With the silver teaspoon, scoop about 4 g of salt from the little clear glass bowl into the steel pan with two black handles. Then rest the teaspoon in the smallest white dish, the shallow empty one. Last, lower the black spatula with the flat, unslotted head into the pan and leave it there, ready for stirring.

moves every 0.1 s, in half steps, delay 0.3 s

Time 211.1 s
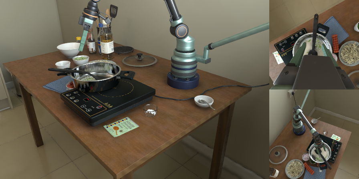C527 R435579511463593491487504599057

done
